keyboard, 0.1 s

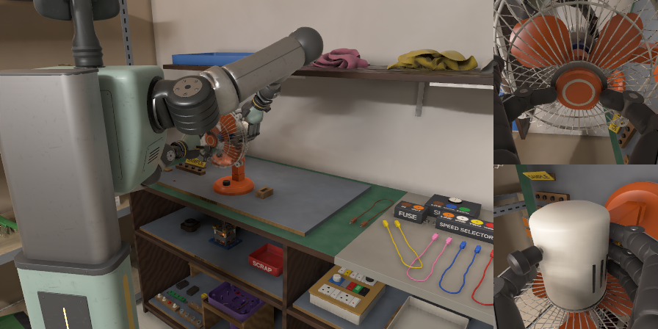R -39 346 1460, -51 76 40, 60 65 -47, 66, tips 0 -45 144, 23 38 146, 0 38 146, -23 39 146. L -139 346 1344, 58 1 82, 0 100 -1, 41, tips 0 33 131, 23 -80 145, 0 -26 130, -23 -79 145. Base. Camera 1369, -1 31 95, 100 2 0

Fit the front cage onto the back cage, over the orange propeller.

R> x15 L> d2 w2 x15
